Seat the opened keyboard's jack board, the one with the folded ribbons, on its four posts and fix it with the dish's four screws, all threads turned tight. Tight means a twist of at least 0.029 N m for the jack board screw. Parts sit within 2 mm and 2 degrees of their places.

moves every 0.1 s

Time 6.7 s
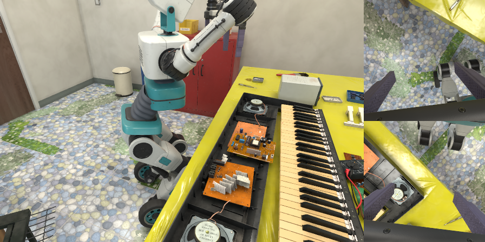C530 R560558523500600500477500597128e547505453 L548560619500600500523500403128e474504642

R500500499 B503500431
B504500427
B504500424
B503499423
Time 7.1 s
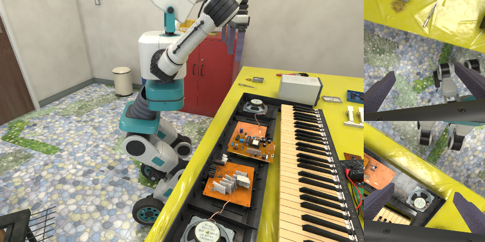C530 R558558502500600500499500600128e529505437 L568560598500600500501500400128e501504638

B503499424
B503500427
B503500432
B503500438
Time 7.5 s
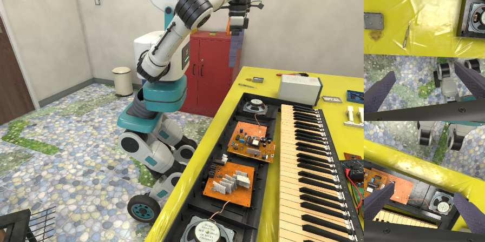C530 R552558483500600500521500598128e509505425 L582560574500600500479500402128e527504627

B503500444
B502500453
L500500501 B502500463
R500500501 B501500473
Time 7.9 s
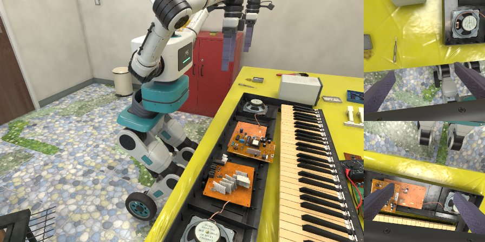C530 R546558472500600500534500594128e494505420 L589560558500600500466500406128e542504618

B501500484
R501500501 L500500501
hold
L500500501
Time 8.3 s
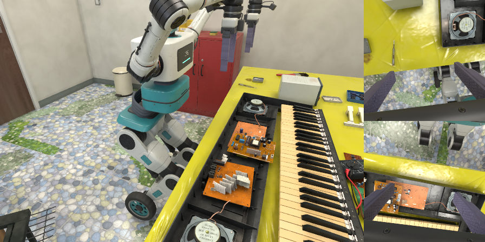C530 R545558471500600500536500593128e492505420 L589560557500600500464500407128e545504616

hold
hold
hold
R499501493500509500500 L503502504500500500460
R498503484500520499500 L507504509500500500460
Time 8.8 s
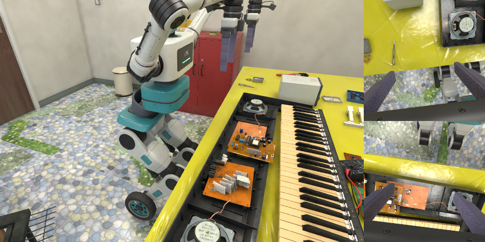C530 R545559470500600500538500593128e491505419 L589560557500600500464500407128e544505616

R497506474500533498500e480500489 L514507517500500500460
R497507465500544498500e474499488 L520509525
R496507462500549498500e473501487 L524511530500500500460
R496508461500550498500e474503488 L526513532500500500460
